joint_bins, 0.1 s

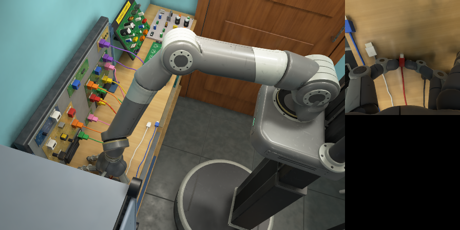R joints -12 78 17 82 -34 19 47, 594 281 804, 6 17 -98, 99 -17 3, 10, tips 0 -20 157, 30 125 157, 0 14 160, -30 125 157. Torso joints 988. Base. Camera 342 651 1946, 8 -56 -83, -95 -31 11

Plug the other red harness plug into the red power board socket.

128 128 128 128 128 128 128 15 128 127 127 128 127 128 128 128 127 128 128 128 128 128 128 128
